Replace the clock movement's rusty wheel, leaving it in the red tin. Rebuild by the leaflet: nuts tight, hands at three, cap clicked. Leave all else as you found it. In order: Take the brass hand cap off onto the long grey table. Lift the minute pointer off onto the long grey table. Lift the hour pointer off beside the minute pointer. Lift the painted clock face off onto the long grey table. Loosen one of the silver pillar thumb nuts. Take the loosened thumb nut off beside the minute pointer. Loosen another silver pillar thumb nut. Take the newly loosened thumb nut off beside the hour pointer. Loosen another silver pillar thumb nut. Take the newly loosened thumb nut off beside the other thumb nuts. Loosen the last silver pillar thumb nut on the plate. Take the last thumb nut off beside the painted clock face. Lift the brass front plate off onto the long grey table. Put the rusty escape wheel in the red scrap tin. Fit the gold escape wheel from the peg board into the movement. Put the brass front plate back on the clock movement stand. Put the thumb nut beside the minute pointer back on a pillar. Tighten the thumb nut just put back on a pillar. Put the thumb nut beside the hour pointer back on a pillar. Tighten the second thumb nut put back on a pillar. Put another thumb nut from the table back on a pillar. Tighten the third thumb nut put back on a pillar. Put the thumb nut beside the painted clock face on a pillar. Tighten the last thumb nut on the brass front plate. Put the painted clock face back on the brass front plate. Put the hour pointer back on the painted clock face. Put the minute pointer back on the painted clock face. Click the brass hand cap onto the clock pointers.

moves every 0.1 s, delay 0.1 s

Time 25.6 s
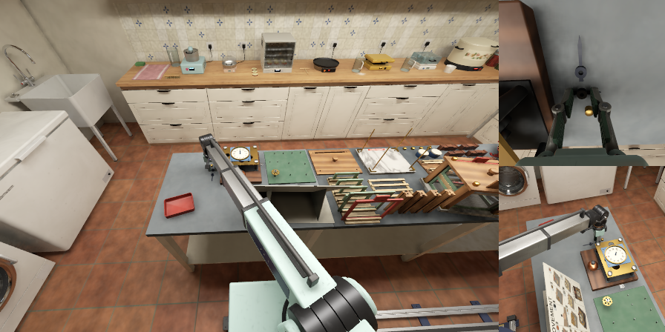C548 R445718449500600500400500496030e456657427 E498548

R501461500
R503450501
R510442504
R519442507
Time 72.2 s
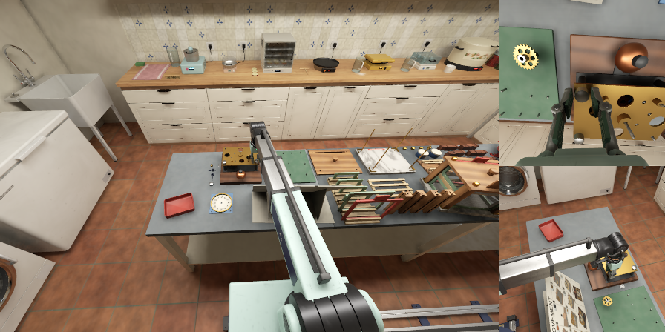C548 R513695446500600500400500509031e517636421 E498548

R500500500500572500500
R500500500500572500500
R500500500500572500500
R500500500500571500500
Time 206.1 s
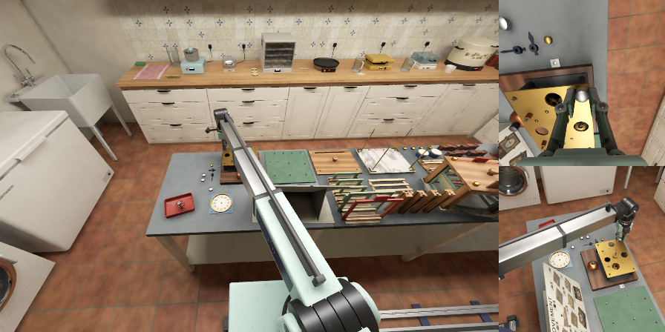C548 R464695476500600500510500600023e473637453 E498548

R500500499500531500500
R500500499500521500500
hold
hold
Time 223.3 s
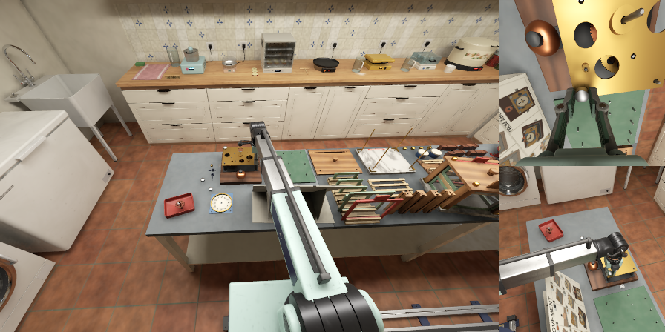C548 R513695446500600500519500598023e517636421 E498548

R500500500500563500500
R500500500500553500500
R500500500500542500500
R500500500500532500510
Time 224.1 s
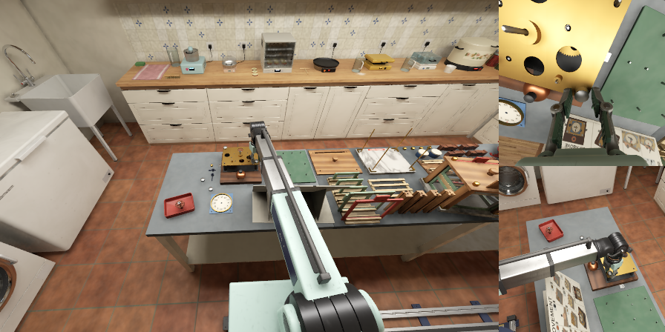C548 R513695446500600500592500540032e517636421 E498548

R500500500500475500500
R500500500500452500500
R500500500500435500500
R500500500500429500500
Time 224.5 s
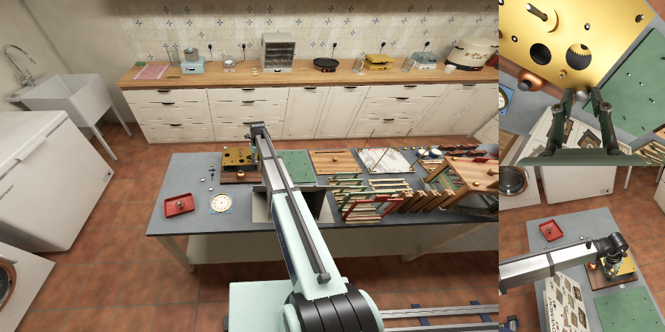C548 R513695446500600500564500577031e517636421 E498548

R500500500500428500500
R500500500500428500500
R500500500500428500500
R500500500500427500500
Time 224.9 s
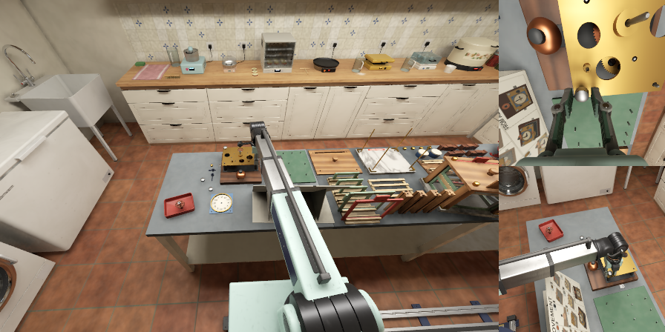C548 R513695446500600500480500598031e517636421 E498548

R500500500500427500500
R500500500500427500500
R500500500500428500500
R500500500500428500500
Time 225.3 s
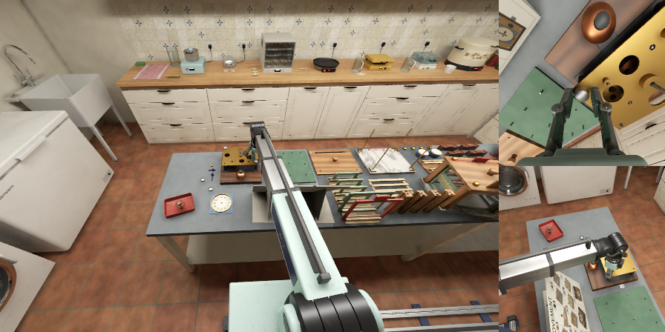C548 R513695446500600500411500546031e517636421 E498548

R500500500500427500500
R500500500500427500500
R500500500500427500500
R500500500500428500500
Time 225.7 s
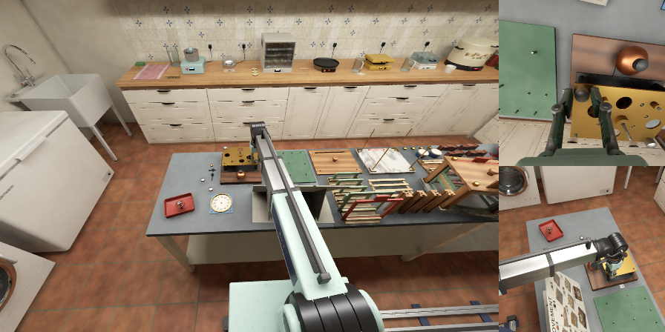C548 R513695446500600500409500459031e517636421 E498548

R500500500500428500500
R500500500500428499500
R500500500500427499500
R500500500500429500500
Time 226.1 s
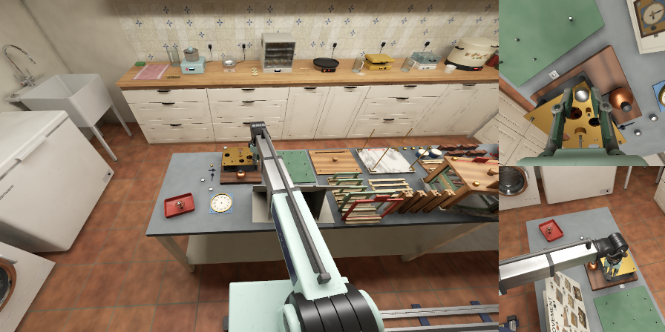C548 R513695446500600500474500403031e517636421 E498548

R500500500500436500500
R500500500500447500500
R500500500500458500500
R500500500500469500468
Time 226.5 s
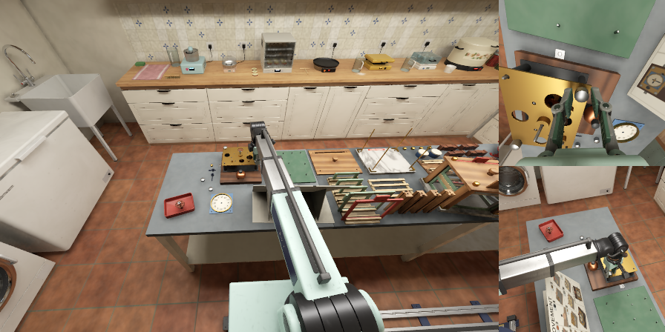C548 R513695446500600500542500409031e517636421 E498548

R500500500500481500500
hold
hold
hold
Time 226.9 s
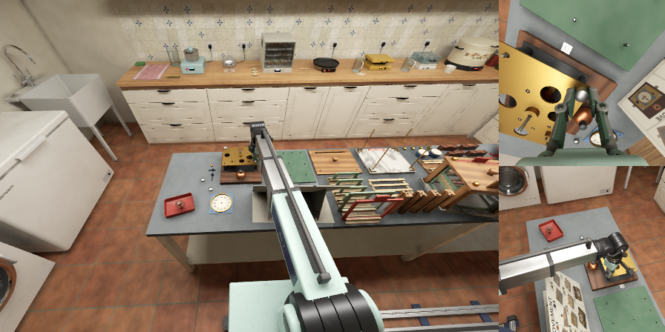C548 R513695446500600500556500417023e517636421 E498548

hold
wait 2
R500500499500525500500
R500500499500550500500
R500500499500567500500
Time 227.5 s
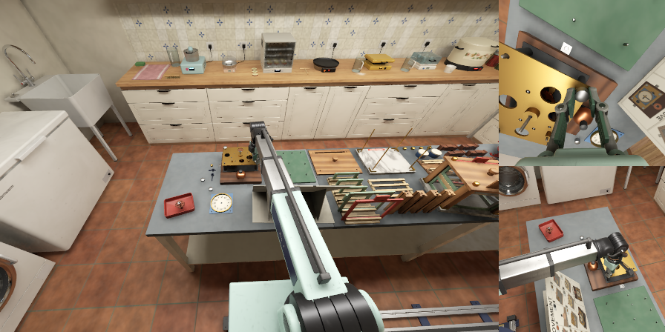C548 R513695446500600500543500410023e517636421 E498548

R500500500500571500500
R500500500500572500500
R500500500500573500500
R500500500500573500500
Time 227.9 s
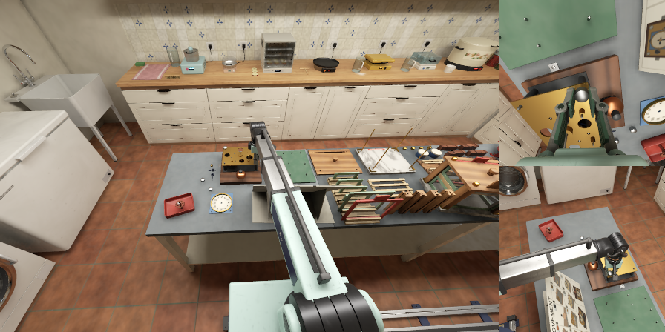C548 R513695446500600500459500409023e517636421 E498548

R500500500500573500500
R500500500500572500500
R500500500500572500500
R500500500500573500500
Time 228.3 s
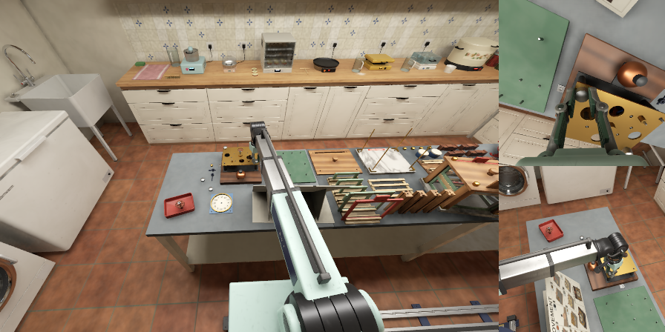C548 R513695446500600500403500475023e517636421 E498548

R500500500500573500500
R500500500500573500500
R500500500500572500500
R500500500500573500500
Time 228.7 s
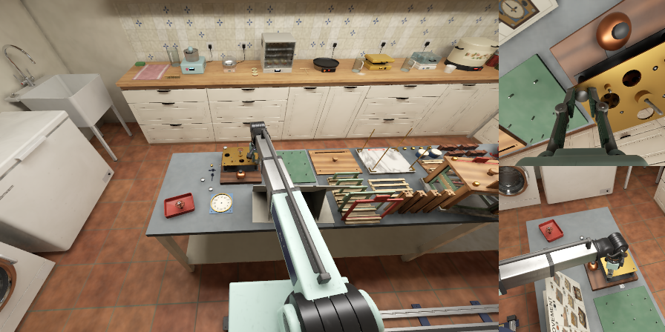C548 R513695446500600500414500551023e517636421 E498548

R500500500500573500500
R500500500500573500500
R500500500500572500500
R500500500500572500500
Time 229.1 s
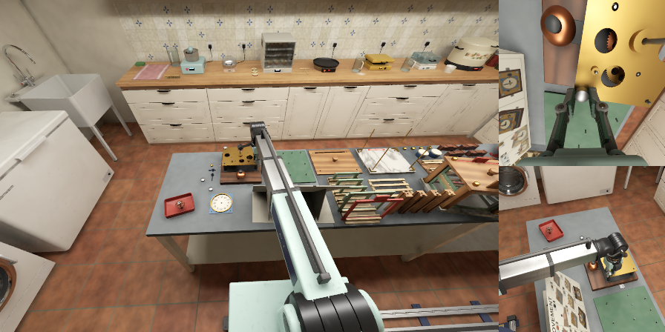C548 R513695446500600500497500600023e517636421 E498548

R500500500500571500500
R500499500500564500500
R500499499500554500500
R500499499500542500500
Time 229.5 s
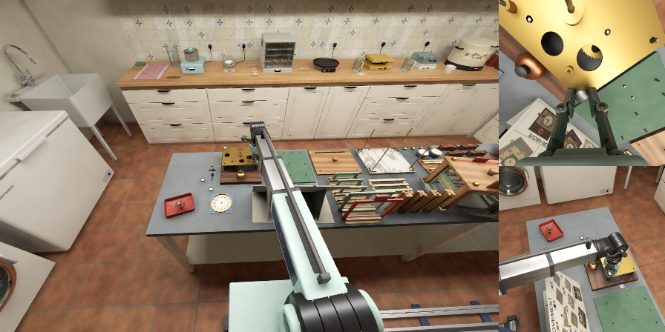C548 R513695446500600500572500570023e517636421 E498548

R500499499500531500510
R500499499500519500508
hold
R500500500
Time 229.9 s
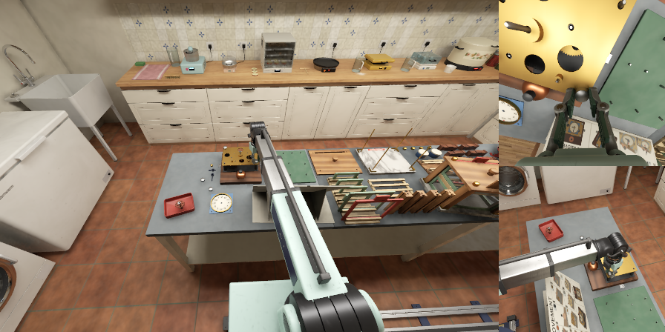C548 R513695445500600500591500542032e517636421 E498548

R500501501500496500500
R500500501500475500500
R500500500500451500500
R500500500500435500500
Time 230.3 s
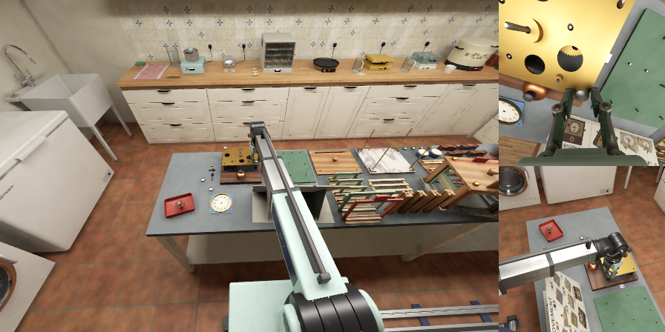C548 R513695446500600500584500554031e517636421 E498548

R500500500500429500500
R500500500500428500500
R500500500500428500500
R500500500500427500500
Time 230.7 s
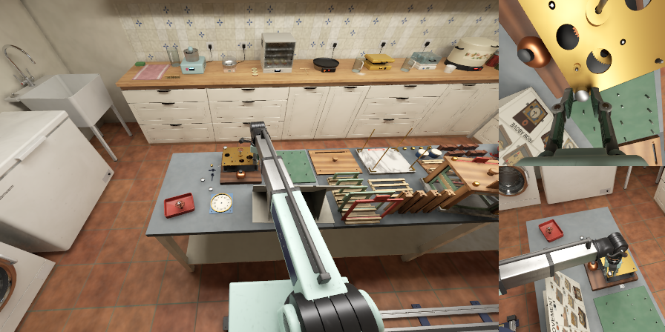C548 R513695445500600500514500599031e517636421 E498548

R500500500500427500500
R500500500500427500500
R500500500500428500500
R500500500500428500500
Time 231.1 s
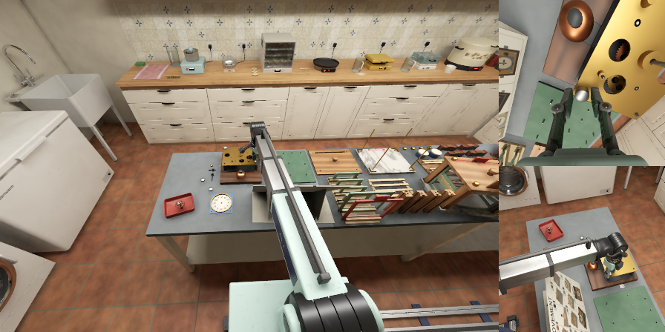C548 R513695445500600500431500572031e517636421 E498548

R500500500500428500500
R500500500500427500500
R500500500500427500500
R500500500500427500500
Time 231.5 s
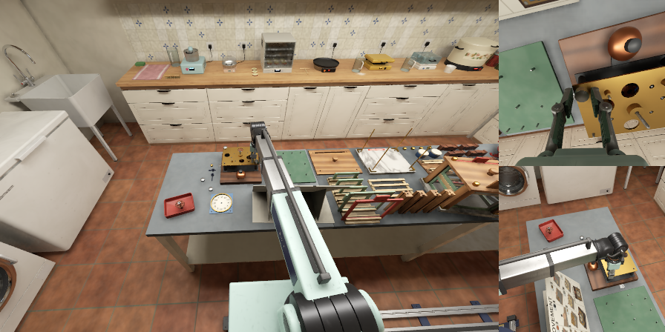C548 R513695445500600500400500492031e517636421 E498548

R500500500500427500500
R500500500500428500500
R500500500500428500500
R500500500500428500500
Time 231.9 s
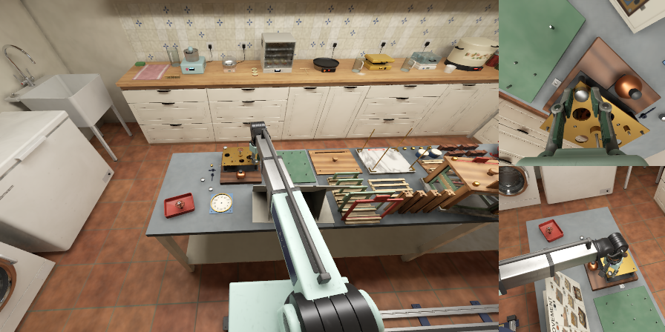C548 R513695445500600500435500424031e517636421 E498548

R500500500500429500500
R500500500501436500500
R500500500501446500500
R500500500500458500500
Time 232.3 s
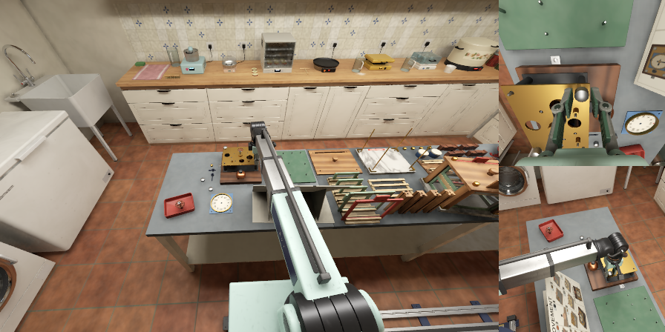C548 R513695445500600500523500403031e517636421 E498548

R500500500500469500469
R500500500500481500500
hold
hold
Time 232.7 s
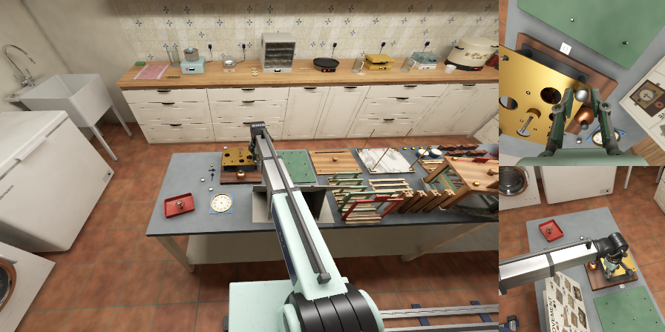C548 R513695445500600500556500417024e517636421 E498548

hold
hold
R500500500500523500500
R500500500500546500500
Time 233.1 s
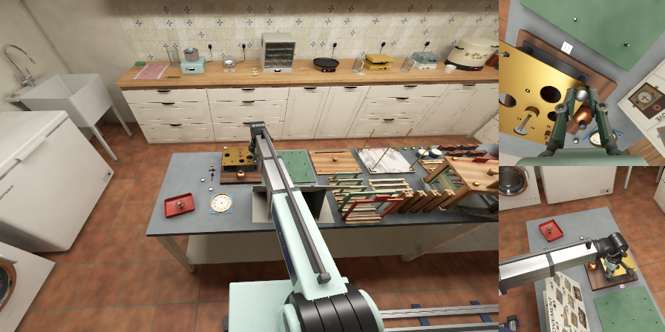C548 R513695445500600500556500417023e517636421 E498548

R500500500500561500500
R500500500500565500500
R500500500500565500500
R500500500500566500500
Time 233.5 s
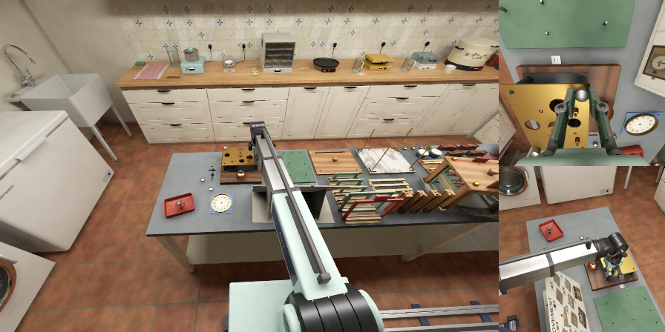C548 R513695446500600500487500401023e517636421 E498548

R500500500500566500500
R500500500500566500500
R500500500500566500500
R500500499500566500500
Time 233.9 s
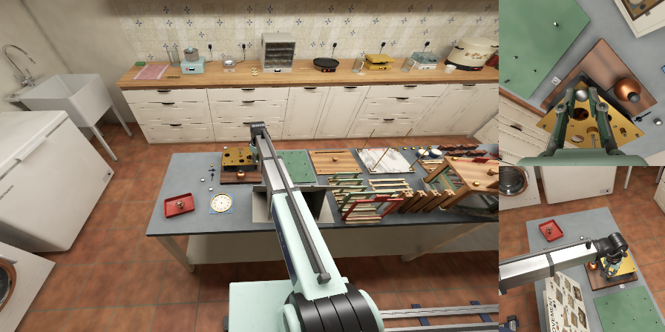C548 R513695446500600500419500441023e517636421 E498548

R500500499500566500500
R500500499500566500500
R500500499500566500500
R500500499500566500500
